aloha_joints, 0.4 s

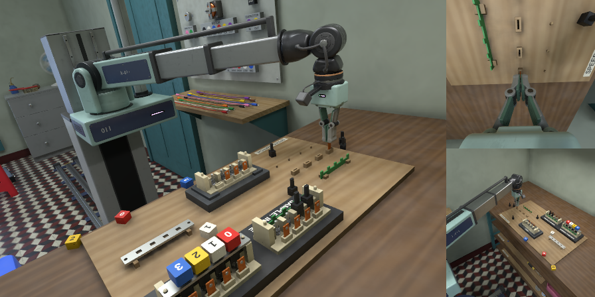R joints -21 92 172 172 0 -92 111, 799 291 60, 0 0 -100, -100 0 0, 1. Torso joints 569. Base. Camera 1196 -319 352, -76 53 -38, 62 77 -15
[-0.370, 1.606, 0.172, 0.172, -0.001, -1.607, 1.942, 0.01, 0.569, 0.000, 0.000, 0.000]

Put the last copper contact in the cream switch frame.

[-0.290, 1.655, 0.155, 0.155, -0.001, -1.656, 1.861, 0.00, 0.569, 0.000, 0.000, 0.000]
